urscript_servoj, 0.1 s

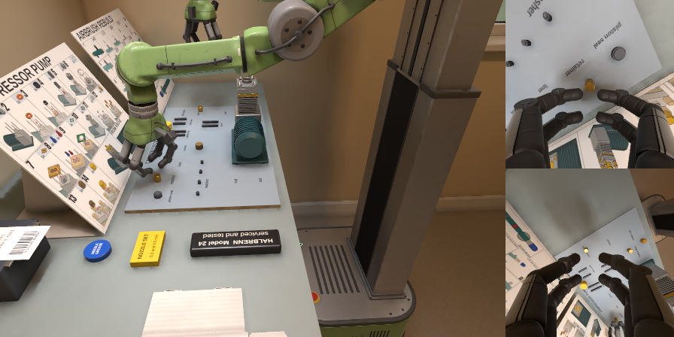R joints 8 -16 73 53 125 142 -34, 492 -255 1010, 0 0 -100, -87 49 0, 26, tips 18 -21 147, 18 21 147, -18 21 147, -18 -21 147. L joints -2 21 21 44 155 95 22, 603 166 841, 9 -7 -99, 64 77 0, 18, tips 18 17 130, 18 -17 131, -18 -17 131, -18 17 131. Torso joints 829. Base. Camera 389 846 1278, -4 -83 -55, -100 5 0
servoj([0.1377, -0.2787, 1.2732, 0.9233, 2.1761, 2.4747, -0.5872]) # right
rq_move(202) # right
set_thumb([0.018, -0.021, 0.147]) # right
set_index([0.018, 0.021, 0.147]) # right
set_middle([-0.018, 0.021, 0.147]) # right
set_ring([-0.018, -0.021, 0.147]) # right
servoj([-0.0270, 0.3601, 0.3580, 0.7623, 2.7131, 1.6590, 0.3905]) # left
rq_move(219) # left
set_thumb([0.018, 0.017, 0.130]) # left
set_index([0.018, -0.017, 0.131]) # left
set_middle([-0.018, -0.017, 0.131]) # left
set_ring([-0.018, 0.017, 0.131]) # left
set_torso([0.829])
set_base([0.000, 0.000, 0.0000])

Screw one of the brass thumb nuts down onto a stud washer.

set_thumb([0.018, -0.021, 0.146]) # right
set_index([0.018, 0.022, 0.147]) # right
set_middle([-0.018, 0.022, 0.146]) # right
set_ring([-0.018, -0.021, 0.146]) # right
servoj([-0.0277, 0.3851, 0.3198, 0.7369, 2.7360, 1.6068, 0.4097]) # left
rq_move(218) # left
set_thumb([0.018, 0.018, 0.130]) # left
